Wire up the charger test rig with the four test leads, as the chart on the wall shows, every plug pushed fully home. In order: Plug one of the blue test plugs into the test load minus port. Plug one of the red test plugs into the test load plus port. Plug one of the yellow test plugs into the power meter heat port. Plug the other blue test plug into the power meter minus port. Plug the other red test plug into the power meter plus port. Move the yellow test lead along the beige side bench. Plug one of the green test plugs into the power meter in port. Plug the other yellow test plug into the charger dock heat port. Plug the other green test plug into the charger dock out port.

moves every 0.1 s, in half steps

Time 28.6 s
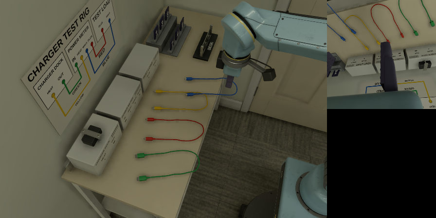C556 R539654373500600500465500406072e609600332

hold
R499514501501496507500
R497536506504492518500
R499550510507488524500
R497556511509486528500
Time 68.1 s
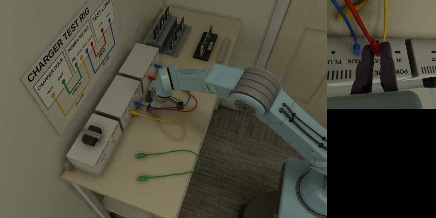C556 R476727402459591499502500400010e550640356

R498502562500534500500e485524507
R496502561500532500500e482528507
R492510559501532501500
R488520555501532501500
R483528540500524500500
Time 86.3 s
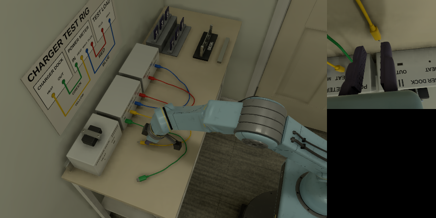C556 R474733370460591508480500402022e547636331

R479538507500496500500
R483532506
R487524504
R493518504
hold
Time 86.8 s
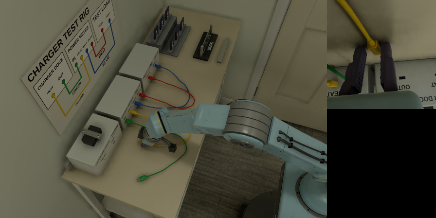C556 R470741372460591508482500402022e542642334

hold
R500500500500500500478
hold
hold
hold
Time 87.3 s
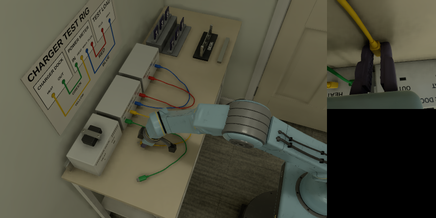C556 R470741372460591508482500402011e542642334

hold
hold
hold
hold
R507486499
R510468496
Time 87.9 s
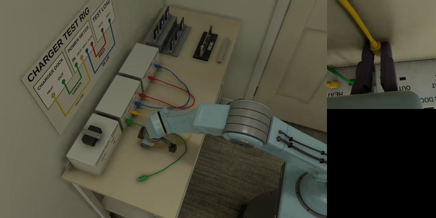C556 R471740371460591508482500402010e543641334

R496450487500502500500
R476444473500508500500
R459450457500510500500
R446462444500510500500
R439482440501512499500
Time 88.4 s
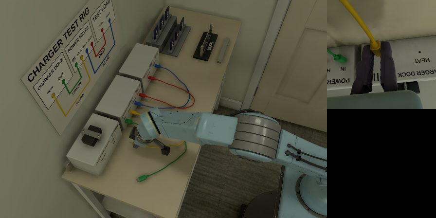C556 R463727363460591510476500403010e544640322

R436494434500512500500e470548434
R436510440500512500500
R439520451500510500500
R450530471500506500500
R467530490500504500500
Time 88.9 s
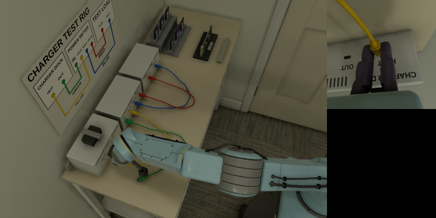C556 R447730348462592514466500406010e535655309

R484520502
hold
hold
R500500500
hold
R499500501
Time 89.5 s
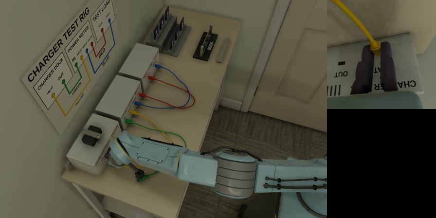C556 R445733348462591514465500406010e534658310

R494500503500500503500
R490500504
R489500506
R489500506
R490500504
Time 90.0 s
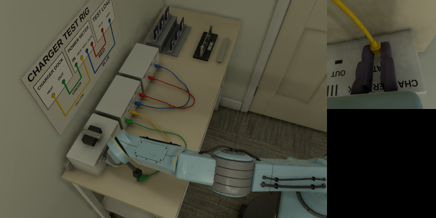C556 R443733349461591514465500406010e533660311

R492498503
R489498503
R487500504
R486502506
R486502506501500504500
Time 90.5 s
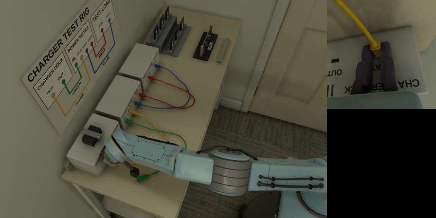C556 R441733350462591514465500406010e531663313

R483502506
R484502504
R490502504501498501500
hold
hold
R496500501501500501500
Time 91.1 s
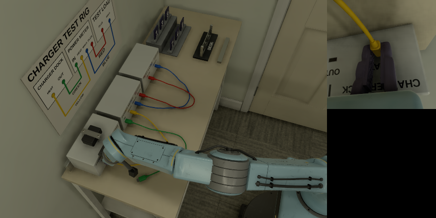C556 R439733351461591515465500406010e531664314

R501500499500500500500
hold
hold
R499500499500500500511
R497500497
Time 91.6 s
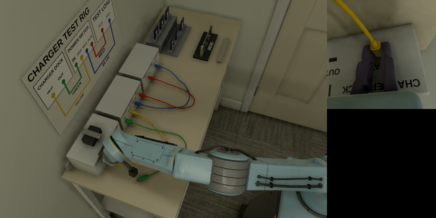C556 R439733351461591515465500406010e531663313

hold
hold
R500500500
hold
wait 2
R508482497
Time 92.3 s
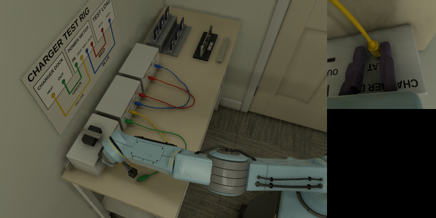C556 R439733350461591515465500406022e531664313

R518464493500498500504
R532460487500488500500
R545474483500474500500
R554486480500466500500
R556494480500466500500e538436512
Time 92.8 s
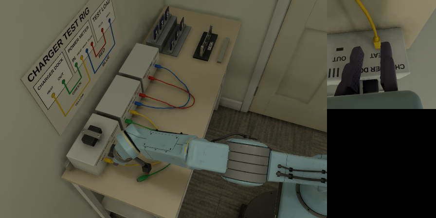C556 R449725347459591508481500402026e539648313

R558500478499464499500e536442518
R559502480499464499500e536446526
R558506481500464500500e534452534
R556512480501464499500e532458539
R556514480501464499500e529464542
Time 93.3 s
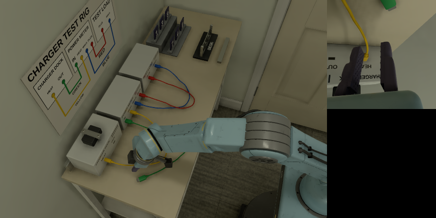C556 R467727340459591493518501402026e548634321

R555518481499464499500e525472544
R551524482499466499500e519482541
R542524485500472500500e513488535
R525514491500484500500e509494520
R510504498
